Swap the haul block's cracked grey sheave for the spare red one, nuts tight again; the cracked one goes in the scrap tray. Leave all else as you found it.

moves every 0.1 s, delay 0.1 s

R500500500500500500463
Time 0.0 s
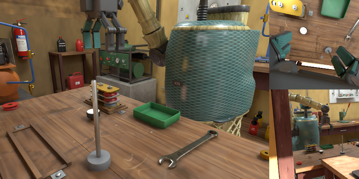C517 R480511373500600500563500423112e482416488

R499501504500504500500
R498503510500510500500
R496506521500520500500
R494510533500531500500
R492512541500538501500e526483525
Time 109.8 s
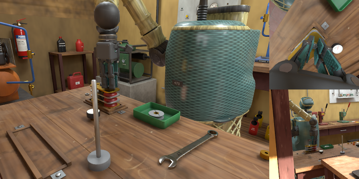C517 R479544408500600500461500408012e471419507

R501499499500552500500e546478482
R501499499500549500500e544481481
R501499499500534501500
R501499499500517501514
R500499499500506500500
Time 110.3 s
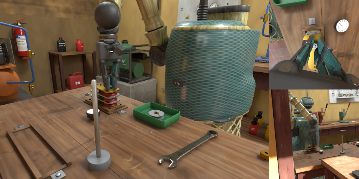C517 R479544408500600500406500465012e494408498

Re498501502
hold
hold
hold
R501500500500479500500
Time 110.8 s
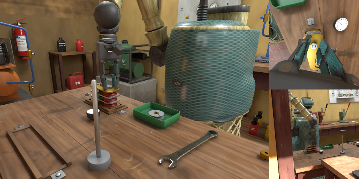C517 R479544407500600500406500467026e495408498

R501500500500458500500e461515517
R499501501500450500500
R499501500500449500500e453522517
R501500500501450500500e454525516
R500500500501450500500
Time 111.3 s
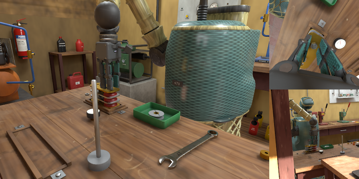C517 R479544407500600500466500406026e472419507

R499501500500450500500e461527512
R501500500500450500500
R501500500500450500500e465528509
R500500500500450500500
R500501500501450500500e470529506
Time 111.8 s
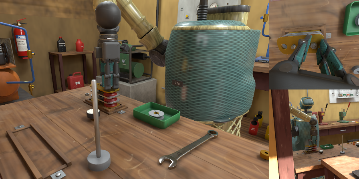C517 R479544407499600500549500413026e456430512

R501501500501450500500
R500501500500450499500e475527504
R500500500500450499500e476527504
R500500500500450500500e478526502
R501500500500450500500
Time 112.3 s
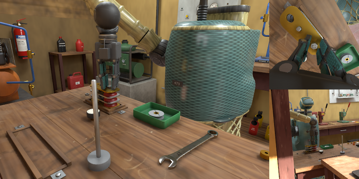C517 R479544408500600500600500490026e441445515

R501500500500450500500e483524501
R500500500500449500500
R500501500500449500500e485523500
R501500500500450500500e486523499
R501500500500450500500
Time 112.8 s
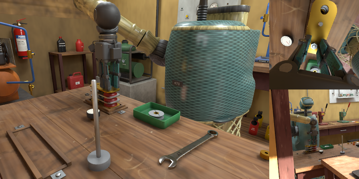C517 R479544408500600500558500582026e431460515

R500500500500453500500e489519499
R500500500500471500500
hold
R501500500500499500500
R501500500500500500474
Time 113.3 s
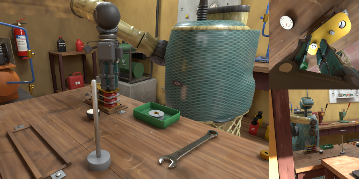C517 R479544408500600500516500599026e428466515

hold
hold
hold
R500500500500504500500
R500500500500523500500e505492499
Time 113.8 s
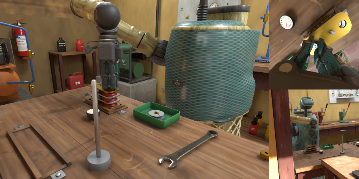C517 R479544408500600500517500599012e428466515

R500500500500543500500
R500500499500553500500e513478500
R500500499500555500500
R500500499500555500500e515477499
R501500500500554500500
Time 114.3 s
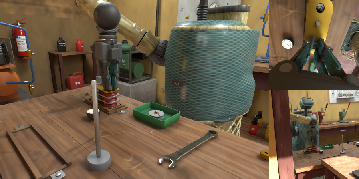C517 R479544408500600500590500543012e435454515

R501500500500554500500e518476498
R501500500500554500500
R500499500500554500500e522474497
R500499500500555500500
R500499499500555500500e527472495
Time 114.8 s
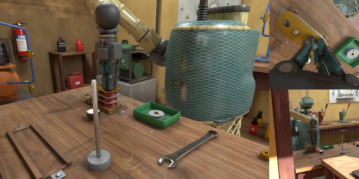C517 R479544408500600500588500453012e444443514

R501499499500554500500e528473493
R501499499500554500500e531472492
R501499499500555500500
R501499499500555500500e537471490
R501499499500554500500
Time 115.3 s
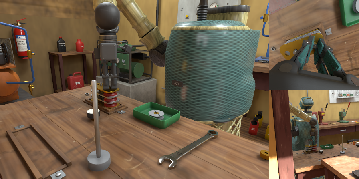C517 R479544408500600500504500400012e461427510

R501499499500554500500e542473486
R501499499500554500500
R501499499500554500500e547476482
R501499499500551501500e545480482
R501498499500535501500
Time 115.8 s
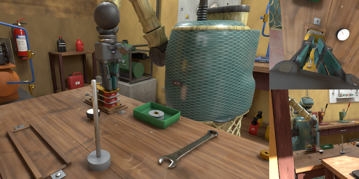C517 R479545408500600500412500452012e488411500

R500498499500518500514
hold
R501499500500501500500
hold
hold
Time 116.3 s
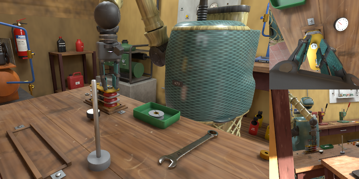C517 R479544407500600500405500467026e493409498

hold
R500500500500477500500e478508509
R500500500500453500500
R499501501500445500500e450523520
R500501500500445500500
R501500499500445500500e453528516
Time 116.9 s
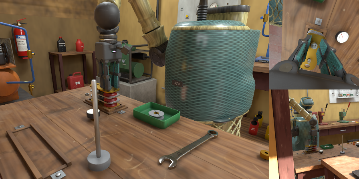C517 R479544408500600500437500422026e479415504

R500500500501445500500
R499500501501446500500e458531512
R501500500500446499500
R500501500500445499500e464531509
R500501500500445500500e468531506
